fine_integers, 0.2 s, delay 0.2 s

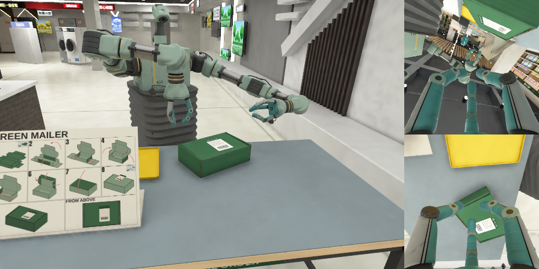R 510 -127 215, 1 0 -100, -57 82 0, 36, tips 0 -26 146, 22 13 147, -22 13 146. L 537 235 211, -22 -97 -5, 56 -9 -82, 21, tips 0 19 146, 16 -9 146, -16 -9 146. Base. Camera 1375 -509 553, -80 46 -39, 49 87 2
50956,-12705,21465,-9446,29900,26,3633,0,-2642,14645,2240,1337,14679,-2225,1342,14632,53671,23531,21100,8474,19246,-19706,2066,0,1868,14635,1592,-865,14627,-1599,-867,14623,0,0,0

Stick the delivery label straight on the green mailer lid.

50717,-13225,21682,-9479,29976,-19,3648,0,-2556,14696,2263,1267,14635,-2204,1334,14681,53716,23575,21063,8477,19252,-19706,2105,0,1884,14645,1571,-802,14643,-1549,-853,14640,4,12,4
